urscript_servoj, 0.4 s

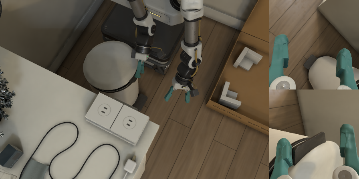R joints -38 44 17 120 50 -47 67, 401 139 406, 75 22 -62, 61 10 78, 72. L joints 11 26 -16 130 -60 -19 -109, 445 332 434, 56 7 -82, 44 -87 22, 72. Torso joints 185. Camera 849 380 1546, -30 -18 -93, -46 89 -2
servoj([-0.6670, 0.7612, 0.2975, 2.0947, 0.8751, -0.8126, 1.1778]) # right
rq_move(0) # right
servoj([0.1949, 0.4580, -0.2820, 2.2689, -1.0543, -0.3238, -1.9060]) # left
rq_move(1) # left
set_torso([0.185])

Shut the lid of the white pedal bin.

servoj([-0.6762, 0.8436, 0.2804, 2.0648, 0.7846, -0.8494, 1.1942]) # right
